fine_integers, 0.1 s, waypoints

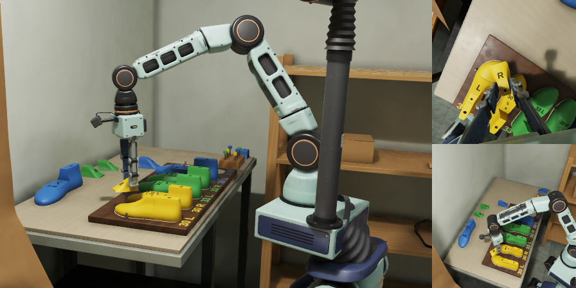R 438 284 118, -4 -3 -100, 92 -39 -3, 29. Base. Camera -472 1195 507, 55 -81 -22, -82 -57 3
43776,28359,11834,26149,17367,-828,2894,0,0,0

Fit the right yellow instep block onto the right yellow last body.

41768,25086,12579,28668,12563,-1459,0,5,56,1
